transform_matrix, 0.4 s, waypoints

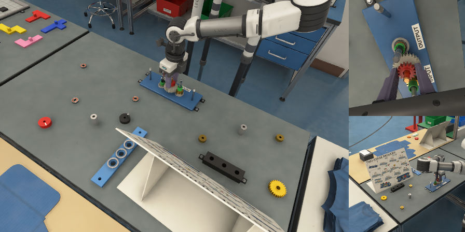R 561 -24 55, 0 -1 -100, -100 10 0, 32. Base. Camera 1132 273 662, -56 -26 -79, -52 85 9
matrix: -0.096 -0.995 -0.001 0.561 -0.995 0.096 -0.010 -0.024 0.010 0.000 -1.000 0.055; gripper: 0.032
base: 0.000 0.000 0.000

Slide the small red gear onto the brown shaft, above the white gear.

matrix: -0.096 -0.995 -0.001 0.561 -0.995 0.096 -0.010 -0.023 0.010 0.000 -1.000 0.049; gripper: 0.000
